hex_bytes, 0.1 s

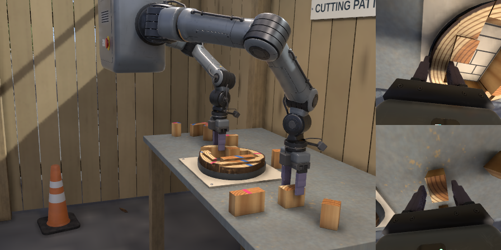R 337 459 1196, 0 100 0, 34 0 -94, 63. L 139 455 1659, 1 100 0, 33 0 -94, 43. Base. Camera 520, 0 21 98, 100 -1 0

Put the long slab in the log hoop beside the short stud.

8008008008008008005358078028117F38097FCA17800800800
